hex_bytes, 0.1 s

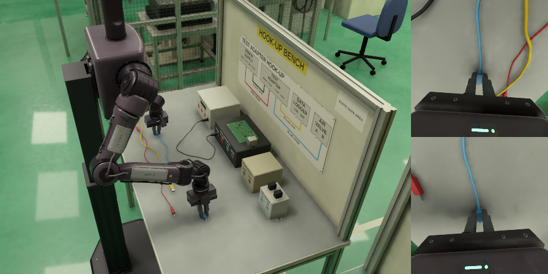R -2 1223 1059, 9 98 -19, 91 0 41, 13. L -248 1221 1608, -8 98 20, -92 0 -40, 13. Base. Camera 1237, 0 61 79, 100 0 0

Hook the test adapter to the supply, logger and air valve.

7FB8057B17FB8037C7FFF8027F77B380A7F7836FFF800800800
